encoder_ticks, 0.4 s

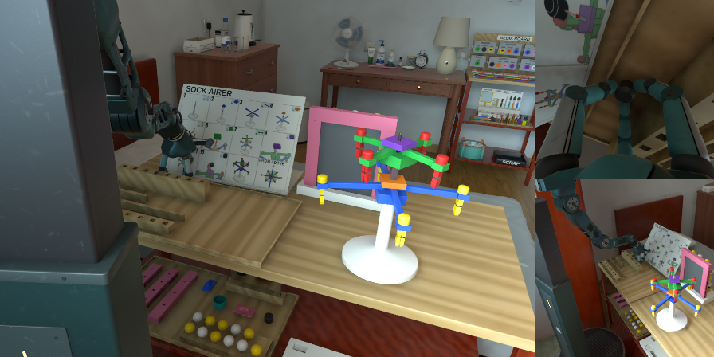R joints -1 26 53 -21 -37 -146, 599 -12 804, 10 2 -99, -94 34 -9, 29, tips 0 -22 153, 20 12 153, -20 11 153. Torso joints 771. Base. Camera -529 -294 1340, 91 1 -42, 3 -100 3
2037,2339,2654,1808,1629,387,29,0,-22,153,20,12,153,-20,11,153,771,0,0,2048

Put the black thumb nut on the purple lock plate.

2040,2323,2720,1832,1584,356,10,0,-8,146,3,1,143,-2,1,143,771,0,0,2048
